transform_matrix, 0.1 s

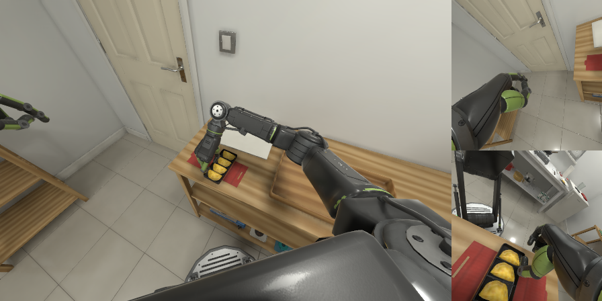R 445 -44 84, 0 -1 -100, -69 73 -1, 16, tips 17 25 107, 17 69 108, 6 43 74, -10 40 66, -21 39 60. L 402 332 376, 1 1 -100, -100 0 -1, 0, tips 33 -78 94, 28 -110 122, 5 -40 64, -10 -38 59, -22 -38 54. Base. Head -14 50. Camera 97 -17 593, 62 -16 -77, -24 -97 0
right matrix: -0.727 -0.687 -0.002 0.445 -0.687 0.727 -0.010 -0.044 0.008 -0.006 -1.000 0.084; gripper: 0.016; thumb: 0.017 0.025 0.107; index: 0.017 0.069 0.108; middle: 0.006 0.043 0.074; ring: -0.010 0.040 0.066; little: -0.021 0.039 0.060
left matrix: -0.002 -1.000 0.005 0.402 -1.000 0.002 0.005 0.332 -0.005 -0.005 -1.000 0.376; gripper: 0.000; thumb: 0.033 -0.078 0.094; index: 0.028 -0.110 0.122; middle: 0.005 -0.040 0.064; ring: -0.010 -0.038 0.059; little: -0.022 -0.038 0.054
base: 0.000 0.000 0.000
head: -0.243 0.872

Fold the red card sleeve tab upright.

right matrix: -0.853 -0.521 -0.022 0.456 -0.520 0.853 -0.032 -0.039 0.035 -0.016 -0.999 0.085; gripper: 0.014; thumb: 0.017 0.026 0.107; index: 0.017 0.065 0.108; middle: 0.006 0.044 0.073
left matrix: -0.002 -1.000 0.006 0.402 -1.000 0.002 0.006 0.332 -0.006 -0.006 -1.000 0.376; thumb: 0.032 -0.078 0.094; middle: 0.005 -0.040 0.063; ring: -0.010 -0.037 0.059; little: -0.022 -0.038 0.055
head: -0.241 0.872
